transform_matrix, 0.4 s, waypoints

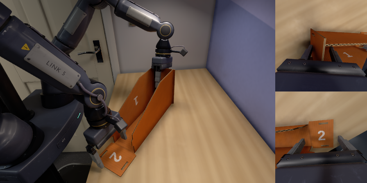R 377 -122 43, 10 0 -99, -46 -89 -5, 110. L 540 180 111, -9 -28 -96, -44 -85 29, 55. Base. Camera 528 -456 477, -13 84 -53, 99 10 -8
right matrix: 0.883 -0.458 0.101 0.377 -0.460 -0.888 0.001 -0.122 0.089 -0.047 -0.995 0.043; gripper: 0.110
left matrix: 0.893 -0.442 -0.086 0.540 -0.447 -0.850 -0.277 0.180 0.049 0.286 -0.957 0.111; gripper: 0.055
base: 0.000 0.000 0.000

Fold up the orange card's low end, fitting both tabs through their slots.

right matrix: 0.879 -0.466 0.100 0.377 -0.468 -0.884 0.000 -0.122 0.088 -0.047 -0.995 0.015
left matrix: 0.893 -0.443 -0.087 0.540 -0.448 -0.848 -0.283 0.180 0.052 0.292 -0.955 0.107
